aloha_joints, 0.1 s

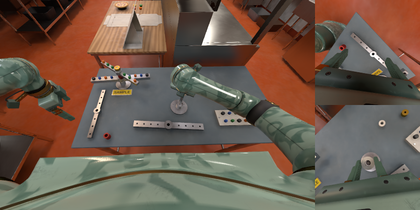R joints 49 27 -64 114 82 -144 -30, 448 -149 166, 41 -25 -88, -51 -86 0, 37. L joints 34 77 -40 118 110 -105 9, 354 394 187, 0 -2 -100, 87 50 0, 110. Torso joints 446. Base. Camera 102 -1 617, 51 -1 -86, -3 -100 0
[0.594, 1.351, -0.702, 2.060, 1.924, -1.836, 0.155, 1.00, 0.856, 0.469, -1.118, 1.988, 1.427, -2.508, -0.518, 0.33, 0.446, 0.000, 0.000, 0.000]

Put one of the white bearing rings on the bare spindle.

[0.593, 1.351, -0.702, 2.059, 1.923, -1.835, 0.154, 1.00, 0.835, 0.471, -1.130, 1.970, 1.358, -2.442, -0.567, 0.24, 0.446, 0.000, 0.000, 0.000]
